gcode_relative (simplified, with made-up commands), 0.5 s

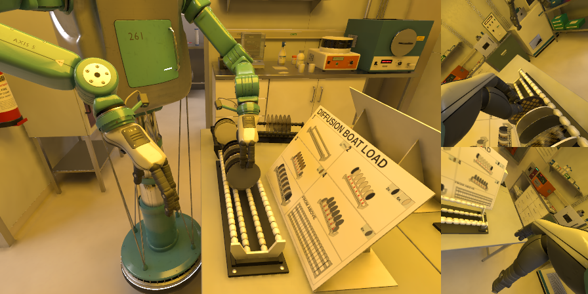R 487 -274 213, 0 0 -100, 100 0 0, 96, tips 15 -12 123, 21 106 124, 4 106 125. L 497 13 142, 5 -5 -100, -71 70 -8, 0, tips 15 -41 124, 21 -53 125, 4 -53 125. Base. Camera 818 -456 517, -57 65 -50, 75 66 1

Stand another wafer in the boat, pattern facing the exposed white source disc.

T2 G91 G1 X-0.2 Y0.1 Z-19.3 A5.4 B5.3 C-0.2 S0.0
